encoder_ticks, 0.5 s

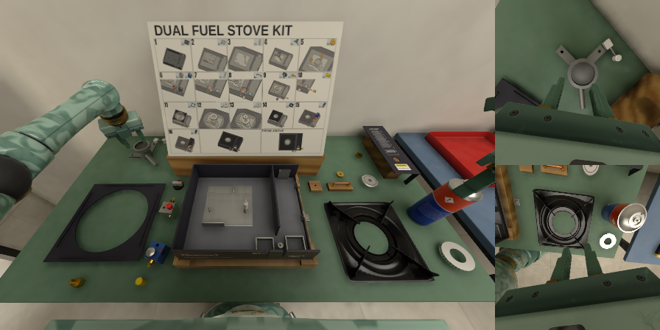R joints 82 93 -60 124 143 -126 57, 336 -430 257, 0 0 -100, 34 -94 0, 24. L joints 76 40 -62 54 91 -98 70, 640 419 100, 18 10 -98, 49 -87 0, 46. Torso joints 314. Base. Head 0 50. Camera 153 0 546, 64 0 -76, 0 -100 0
2983,3109,1366,3460,3678,612,2693,24,2917,2500,1339,2660,3085,935,2839,46,314,0,0,2048,2048,2615

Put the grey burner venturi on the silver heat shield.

2983,3109,1366,3461,3678,612,2693,24,2931,2483,1342,2628,3085,932,2808,84,314,0,0,2048,2048,2615
